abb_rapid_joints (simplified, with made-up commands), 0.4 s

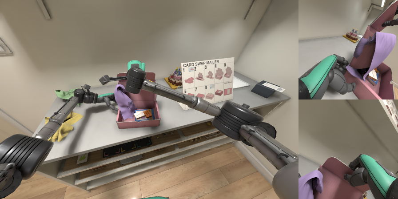R joints 74 20 -68 103 -1 -81 68, 622 18 244, 61 -1 -79, 79 1 61, 0, tips 15 38 124, 22 50 125, 4 51 124, -12 51 122, -28 55 109. L joints 60 21 -31 39 103 -77 -21, 608 120 53, -44 -72 -53, -85 52 0, 52, tips 15 -14 124, 21 -82 126, 4 -81 125, -13 -81 122, -28 -83 109. Torso joints 234. Base. Head -6 33. Camera 148 -9 493, 75 -8 -66, -10 -99 1
T_ROB_R: MoveAbsJ [73.9,19.9,-67.5,102.8,-0.6,-81.2,68.5], v10, fine, tool0;
T_ROB_R: g_MoveTo 0.0;
T_ROB_R: Set_thumb [14.8,38.4,124.0];
T_ROB_R: Set_index [21.6,50.4,125.5];
T_ROB_R: Set_middle [4.1,51.3,123.7];
T_ROB_R: Set_ring [-12.1,51.3,122.4];
T_ROB_R: Set_little [-27.7,55.2,109.3];
T_ROB_L: MoveAbsJ [59.9,21.1,-31.4,38.8,102.7,-77.1,-21.1], v10, fine, tool0;
T_ROB_L: g_MoveTo 52.4;
T_ROB_L: Set_thumb [15.1,-13.8,124.1];
T_ROB_L: Set_index [21.1,-81.5,125.7];
T_ROB_L: Set_middle [3.7,-80.8,125.1];
T_ROB_L: Set_ring [-12.9,-80.6,122.0];
T_ROB_L: Set_little [-27.8,-83.0,109.1];
Set_torso [233.5];
Set_base [0.0,0.0,0.0];
Set_head [-5.8,33.2];

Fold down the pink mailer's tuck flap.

T_ROB_R: MoveAbsJ [69.4,23.1,-76.0,107.1,-25.4,-78.8,81.0], v100, fine, tool0;
T_ROB_R: g_MoveTo 0.3;
T_ROB_R: Set_thumb [20.7,78.3,101.1];
T_ROB_R: Set_index [18.4,28.8,114.6];
T_ROB_R: Set_middle [4.6,44.3,119.6];
T_ROB_R: Set_ring [-11.2,44.3,118.5];
T_ROB_R: Set_little [-27.4,52.6,108.5];
T_ROB_L: MoveAbsJ [59.8,21.2,-31.4,39.0,102.7,-77.1,-21.0], v10, fine, tool0;
T_ROB_L: g_MoveTo 51.1;
T_ROB_L: Set_thumb [15.2,-13.6,124.1];
T_ROB_L: Set_index [21.0,-78.4,125.2];
T_ROB_L: Set_ring [-13.0,-80.4,122.0];
T_ROB_L: Set_little [-27.7,-83.3,109.1];
Set_base [0.0,0.1,0.0];
Set_head [-5.7,33.2];
